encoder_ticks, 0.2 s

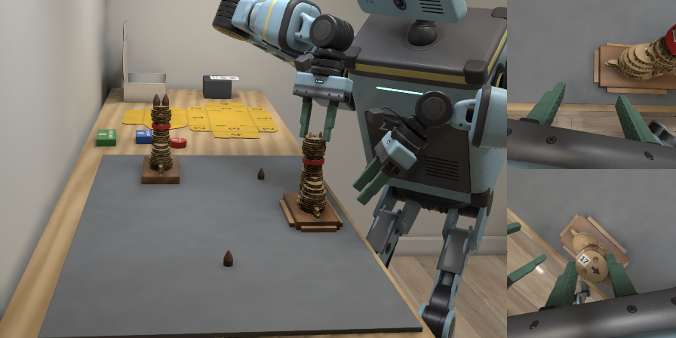R joints 150 29 -99 111 -80 81 76, 487 -84 187, 26 3 -97, 10 -100 0, 40. L joints 121 39 -86 113 -99 60 17, 528 49 103, 29 -49 -82, -86 -51 0, 70. Torso joints 328. Base. Camera 1667 524 515, -80 -52 -30, -55 83 4
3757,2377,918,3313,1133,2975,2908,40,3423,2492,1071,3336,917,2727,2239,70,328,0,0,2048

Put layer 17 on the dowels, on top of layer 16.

3754,2376,915,3314,1130,2973,2909,31,3423,2492,1071,3335,917,2727,2238,70,328,0,0,2048
